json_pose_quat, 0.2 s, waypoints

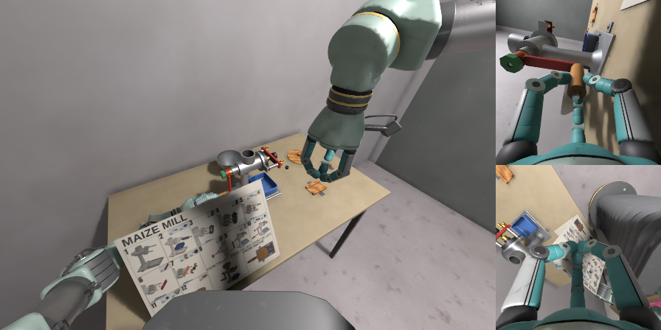R 402 -151 1199, 0 0 -100, -83 56 0, 1, tips 0 -11 144, 7 2 144, -7 2 144. L 618 142 846, 51 -86 0, -55 -33 -77, 22, tips 0 17 146, 18 -10 146, -17 -10 146. Base. Camera 111 2 1470, 76 1 -65, 1 -100 0
{"right": {"position": [0.402, -0.151, 1.199], "rotation": [0.002, -0.469, 0.883, 0.001], "gripper": 0.001, "thumb": [0.000, -0.011, 0.144], "index": [0.007, 0.002, 0.144], "middle": [-0.007, 0.002, 0.144]}, "left": {"position": [0.618, 0.142, 0.846], "rotation": [0.058, 0.407, -0.576, 0.706], "gripper": 0.022, "thumb": [0.000, 0.017, 0.146], "index": [0.018, -0.010, 0.146], "middle": [-0.017, -0.010, 0.146]}, "base": [0.000, 0.000, 0.000]}

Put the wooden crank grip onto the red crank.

{"right": {"position": [0.402, -0.152, 1.199], "thumb": [0.000, -0.009, 0.143], "index": [0.005, 0.001, 0.143], "middle": [-0.004, 0.001, 0.143]}, "left": {"position": [0.620, 0.141, 0.845], "gripper": 0.026, "thumb": [0.000, 0.020, 0.146], "index": [0.020, -0.012, 0.146], "middle": [-0.019, -0.012, 0.146]}}
